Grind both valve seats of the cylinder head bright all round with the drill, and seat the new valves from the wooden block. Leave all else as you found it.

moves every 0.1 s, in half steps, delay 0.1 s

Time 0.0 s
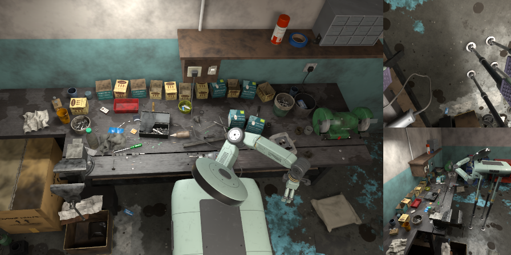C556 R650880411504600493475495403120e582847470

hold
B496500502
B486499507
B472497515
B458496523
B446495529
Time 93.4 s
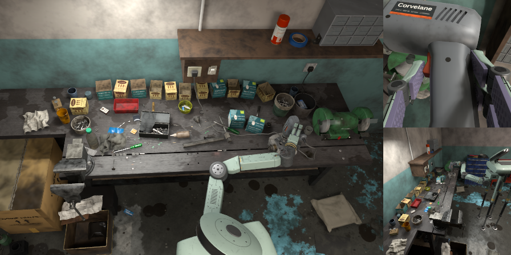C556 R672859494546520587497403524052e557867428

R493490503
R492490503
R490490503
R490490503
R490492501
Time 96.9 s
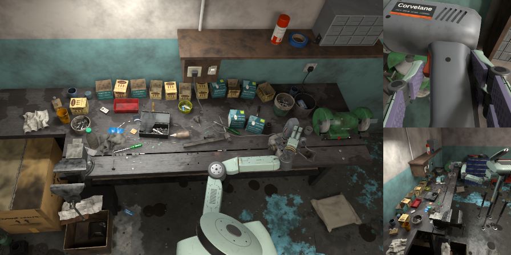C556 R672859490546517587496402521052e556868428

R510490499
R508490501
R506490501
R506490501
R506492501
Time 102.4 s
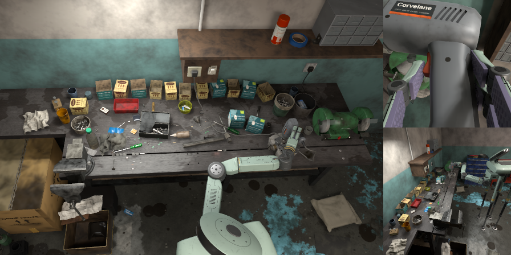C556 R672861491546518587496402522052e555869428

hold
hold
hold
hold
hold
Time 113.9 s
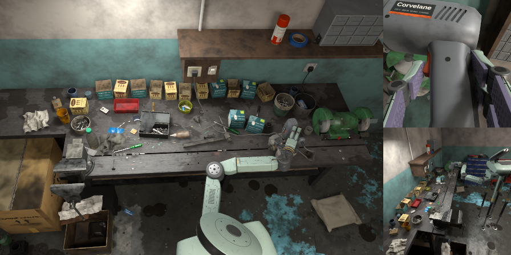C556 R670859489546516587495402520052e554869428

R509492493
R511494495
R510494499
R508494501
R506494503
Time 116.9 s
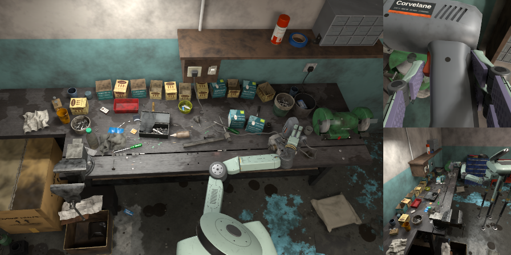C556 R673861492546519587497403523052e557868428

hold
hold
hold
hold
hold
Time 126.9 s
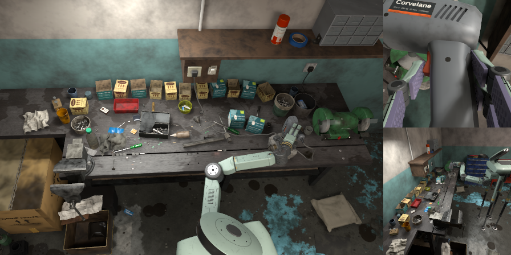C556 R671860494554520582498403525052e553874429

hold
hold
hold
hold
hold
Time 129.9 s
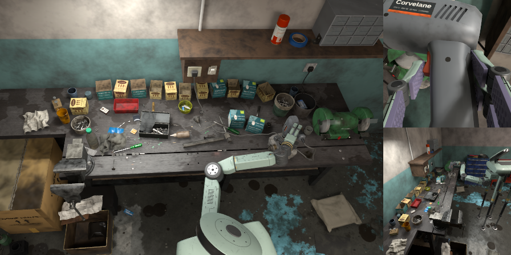C556 R672857493554519582498403524052e553872428

R525492508
R518500505
R510506501
R502506498
R500502500
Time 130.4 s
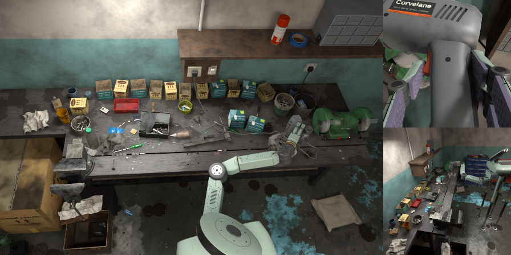C556 R676859495554519582497403524052e558873428

R498498502
R495498505
R492496503
R488492500
R488486496
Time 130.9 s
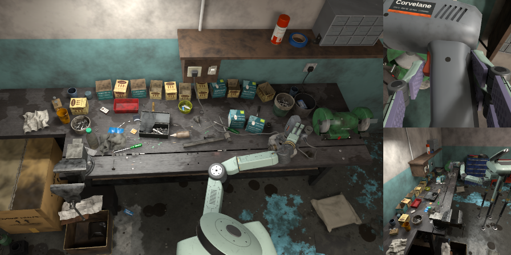C556 R675860496554519582497403524052e557874428

R486484496
R489484494
R489486492
R493492491e494488501
R495496491
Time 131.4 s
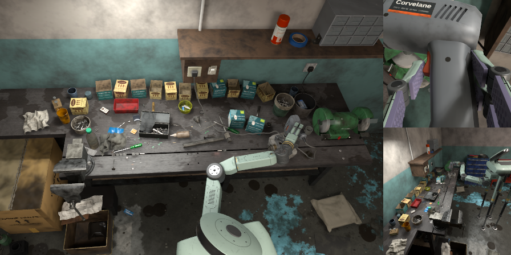C556 R673858494555517582496403523052e554874429

R499496492
R499498492
R501498492
R503498490
R505498493
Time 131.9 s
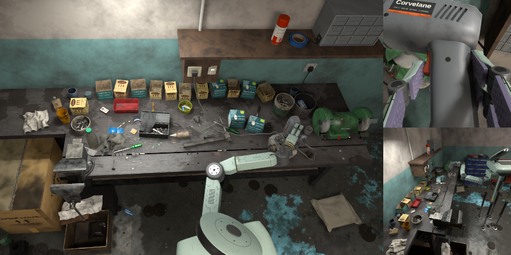C556 R673858493554517582497402522052e554873429

R505498493502500498500
R505498493
R507498495
R509498495
R508498497
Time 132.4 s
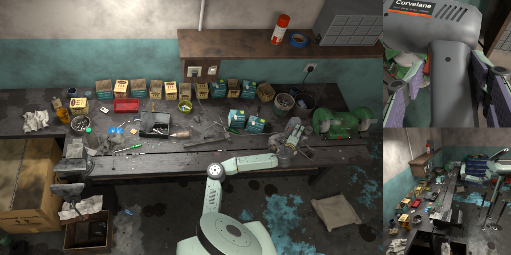C556 R674858491554517583497402522052e555873429

R508498497
R508498499
R508498501
R508498501
R508498503
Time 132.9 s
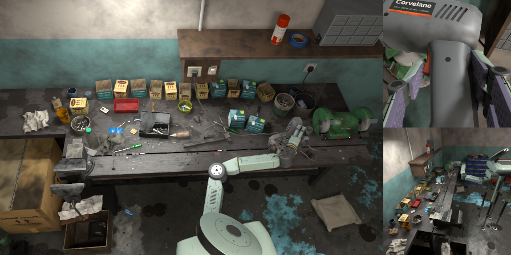C556 R676858491553518583498402522052e558872428

R510496503
R510496501
R506494503
R502486500
R502480498
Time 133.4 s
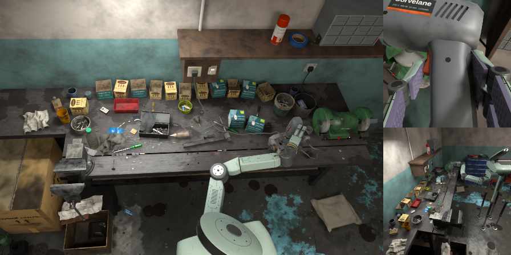C556 R678860493554518583498403523052e560873428

R502482500
R502486502
R501486504
R501486504
R499486504
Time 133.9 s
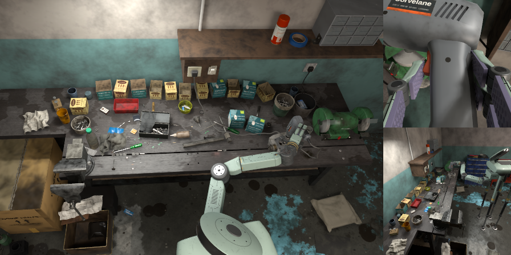C556 R679859495554518582497403523052e561873428

R497490504
R495490505
R495490505
R495490505
R493490503
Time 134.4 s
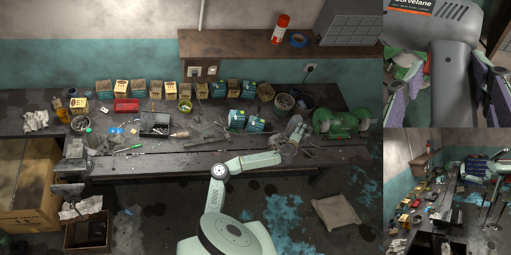C556 R679858496554519582497403524052e561872428

R491492505
R491492505
R492492503
R492492503
R492492503
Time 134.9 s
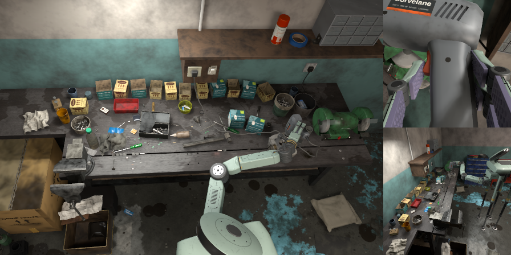C556 R677858497554519582497403525052e559873428

R490492503e490494501
R490494501e490494503
R490494501e492498501
R490496499e493500503
R490496497e494500501
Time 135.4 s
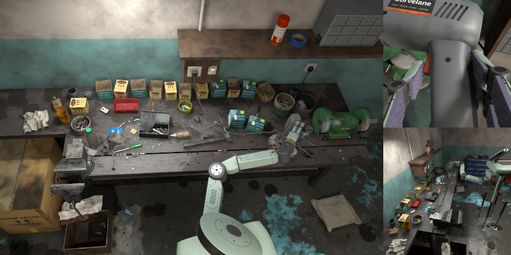C556 R675858497555518582496403524052e557872428

R488496496e493500503
R489496494e496500501
R492498497e496500501
R497502495e500502500
R499506496e500506502
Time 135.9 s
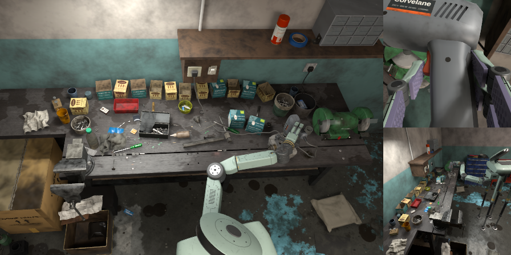C556 R674858495554518582496403524052e555872428

R499510496e498510502
R498510498e498506502
R500510498e500510502
R500508500e502504500
R502508500e504504501
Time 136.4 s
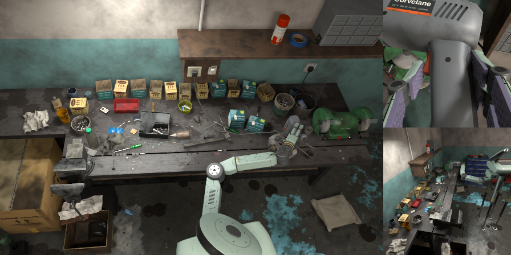C556 R673858494554516582497402522052e554873429

Re504506501
hold
hold
R500508502
hold
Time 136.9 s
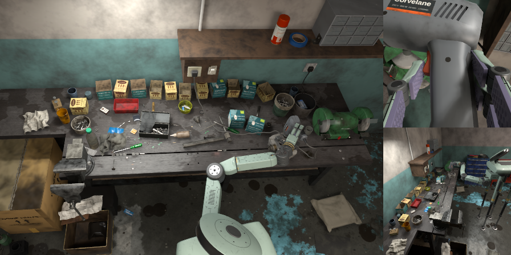C556 R673858493554516583497402521052e554873428

hold
hold
hold
hold
hold
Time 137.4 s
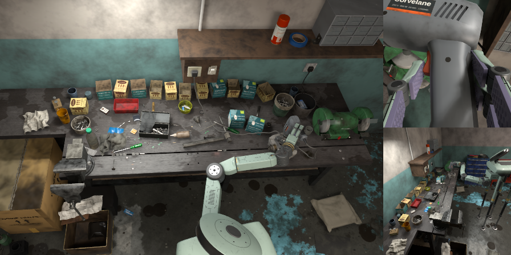C556 R673858493554516583497402521052e554873429

hold
hold
R501504504
R501500504
R499494504
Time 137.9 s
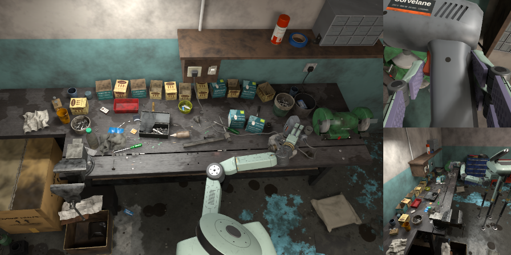C556 R674858494554516583497402521052e555873428

R500484502
R500474500
R501464496
R499458494
R499462496
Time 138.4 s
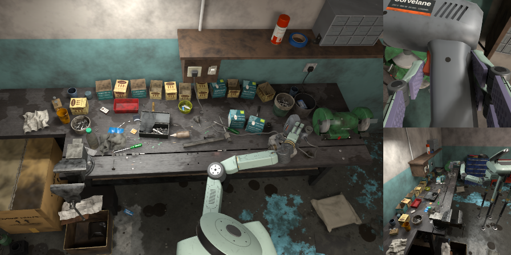C556 R674854494554519582497403524052e556870428

R498472498
R500478498
hold
hold
hold
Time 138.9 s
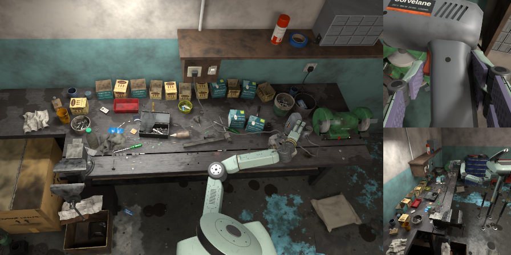C556 R674852494554518582497403523052e556869428

hold
hold
hold
hold
hold
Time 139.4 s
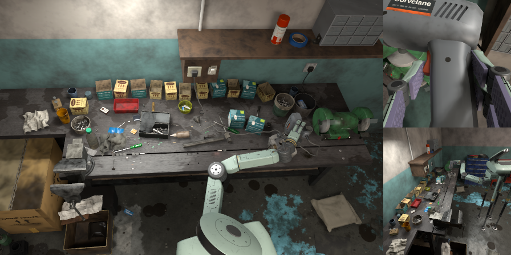C556 R674852494554518582497403523052e556869428

hold
hold
hold
hold
hold
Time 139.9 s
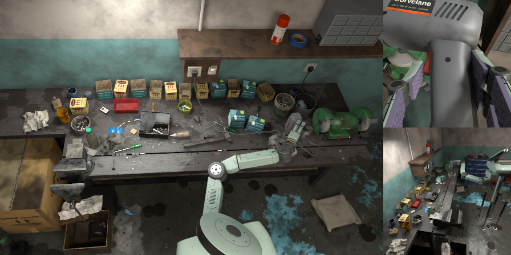C556 R674852494554518582497403523052e556869428

hold
hold
hold
hold
hold
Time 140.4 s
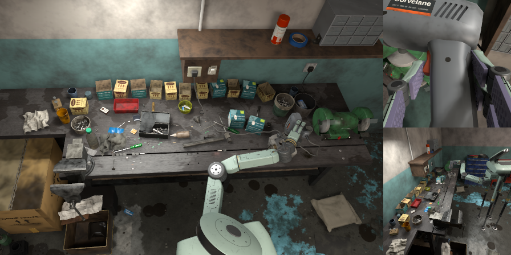C556 R674852494554518582497403523052e556869428

hold
hold
hold
hold
hold
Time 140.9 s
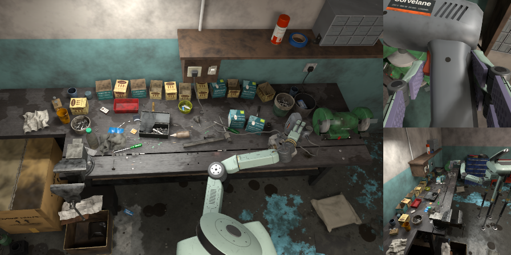C556 R674852494554518582497403523052e556869428

hold
hold
hold
hold
hold
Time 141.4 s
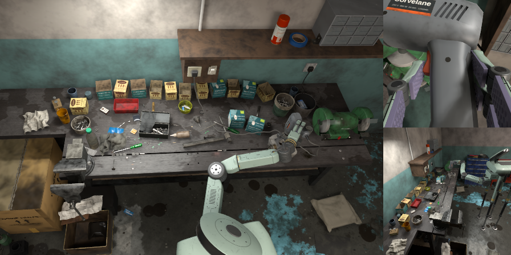C556 R674852494554518582497403523052e556869428

hold
hold
hold
hold
hold
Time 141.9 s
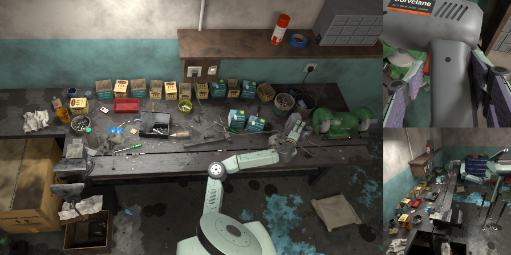C556 R674852494554518582497403523052e556869428

hold
hold
hold
hold
hold
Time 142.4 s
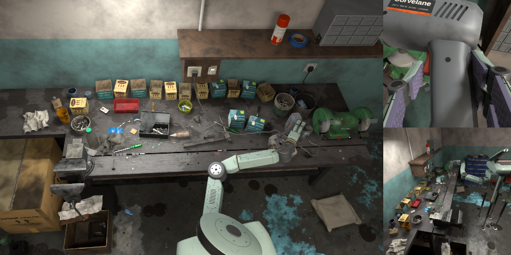C556 R674852494554518582497403523052e556869428

hold
hold
hold
hold
hold
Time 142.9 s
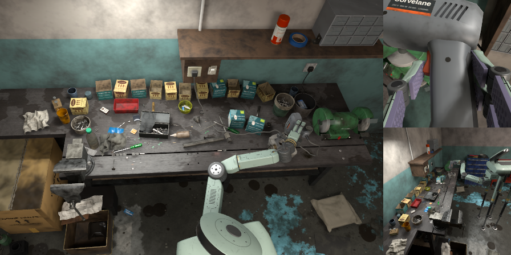C556 R674852494554518582497403523052e556869428

hold
hold
hold
hold
hold
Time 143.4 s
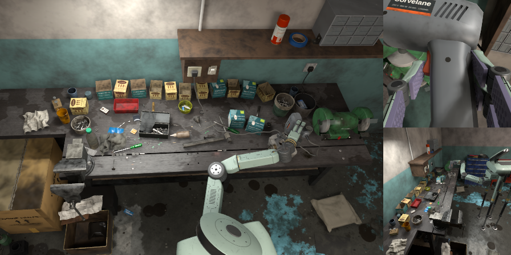C556 R674852494554518582497403523052e556869428

hold
hold
hold
hold
hold
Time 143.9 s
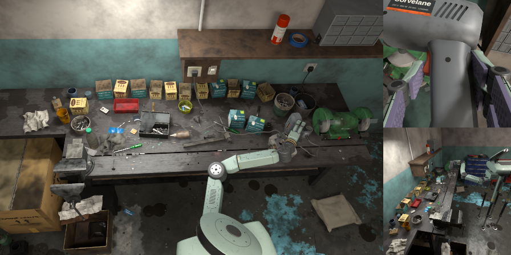C556 R674852494554518582497403523052e556869428

hold
hold
hold
hold
hold
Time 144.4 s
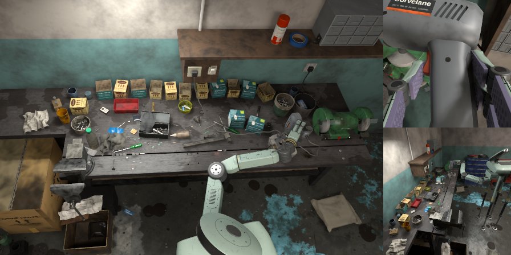C556 R674852494554518582497403523052e556869428

hold
hold
hold
hold
hold
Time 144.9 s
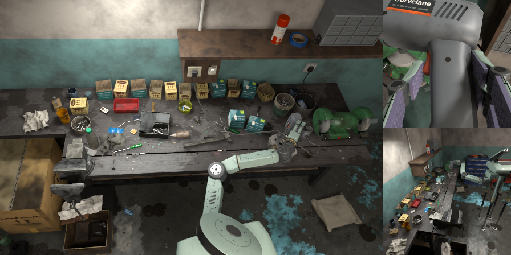C556 R674852494554518582497403523052e556869428

hold
hold
hold
hold
hold
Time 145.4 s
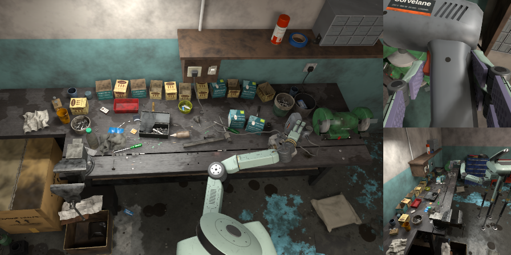C556 R674852494554518582497403523052e556869428

hold
hold
hold
hold
hold
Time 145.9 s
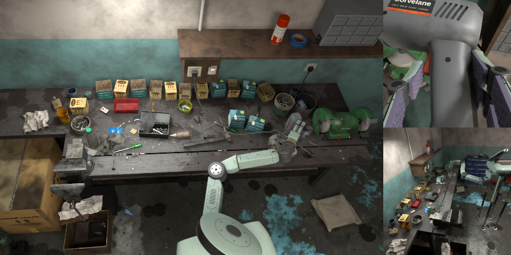C556 R674852494554518582497403523052e556869428

hold
hold
hold
hold
hold
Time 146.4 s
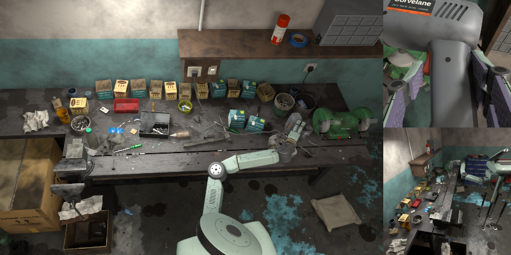C556 R674852494554518582497403523052e556869428

hold
hold
R502492498506498499500
R507494497
R513496496506494501500
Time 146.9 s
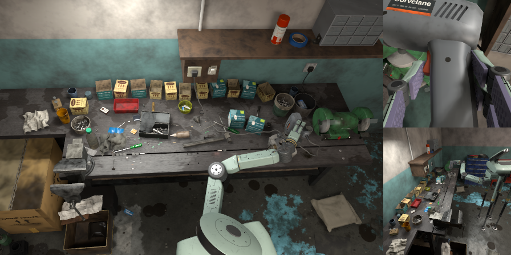C556 R675852494553518583497403523052e557869428

R517496496506492501500
R519494497506492499500
R519494497506494499500
R515496496506494499500
R511494495
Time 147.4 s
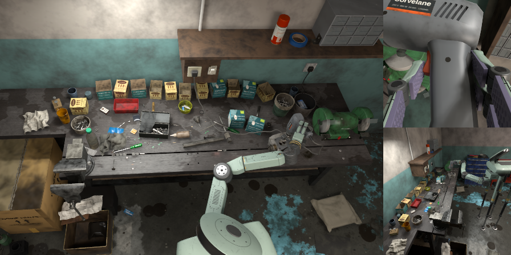C556 R679853494548518586496403523052e563869427

R505494497506498501500e506492499
hold
hold
hold
R498490498506500499500
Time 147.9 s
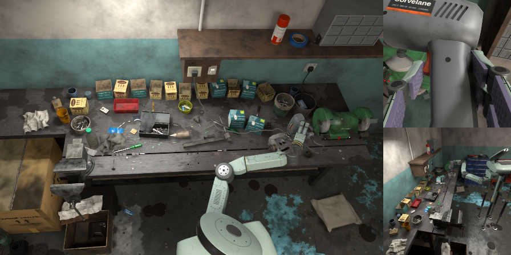C556 R680853494547518587496403522052e566868426

R498490498
hold
hold
hold
hold
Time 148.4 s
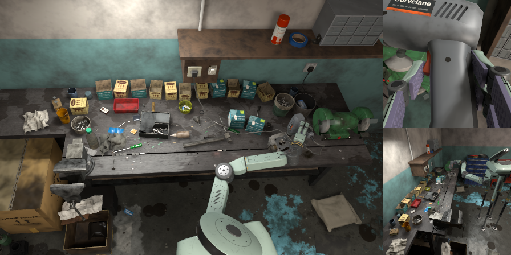C556 R680853494547518587496403522052e566868426

hold
hold
hold
hold
hold
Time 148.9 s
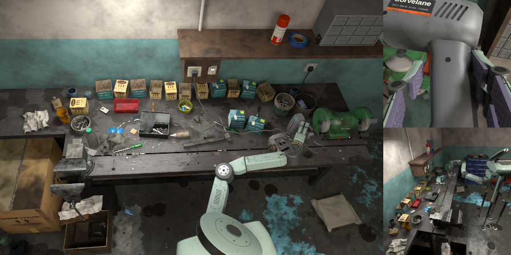C556 R680853494547518587496403522052e566868426

hold
hold
hold
hold
hold
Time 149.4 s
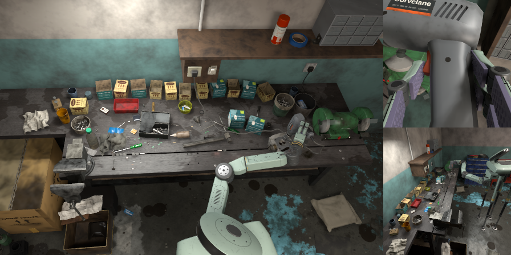C556 R680853494547518587496403522052e566868426

hold
hold
hold
hold
hold
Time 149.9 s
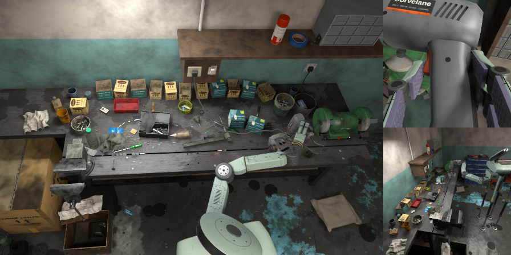C556 R680853494547518587496403522052e566868426

hold
hold
hold
hold
hold
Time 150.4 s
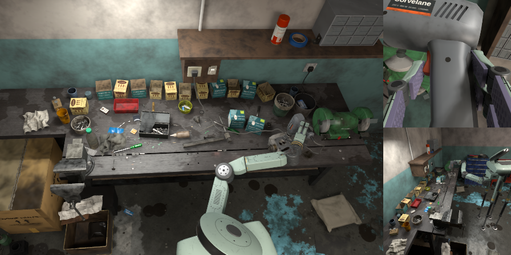C556 R680853494547518587496403522052e566868426

hold
hold
hold
hold
hold
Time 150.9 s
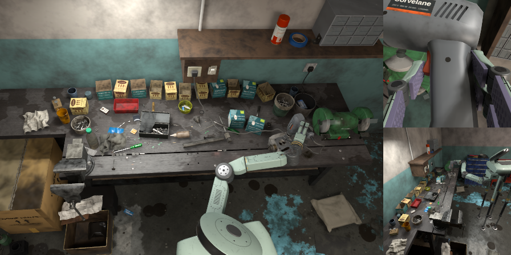C556 R680853494547518587496403522052e566868426

hold
hold
hold
hold
hold
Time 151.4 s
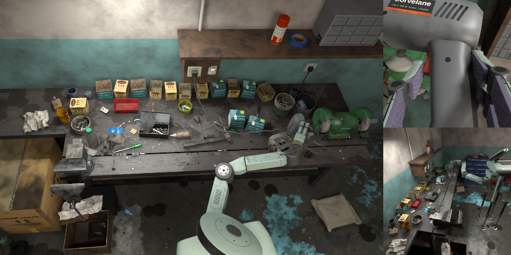C556 R680853494547518587496403522052e566868426

hold
hold
hold
hold
hold
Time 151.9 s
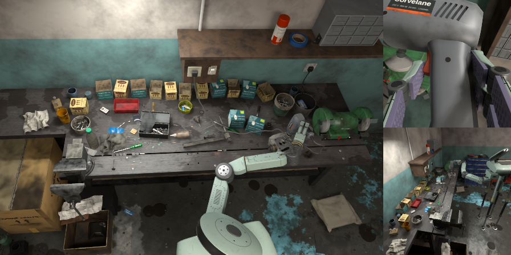C556 R680853494547518587496403522052e566868426

hold
hold
hold
hold
hold
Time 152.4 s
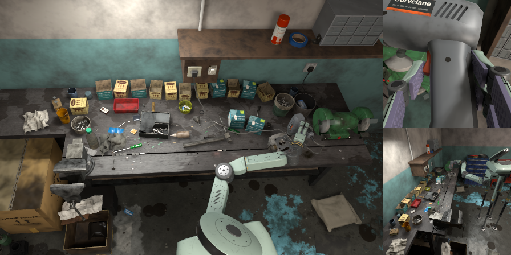C556 R680853494547518587496403522052e566868426

hold
hold
hold
hold
hold
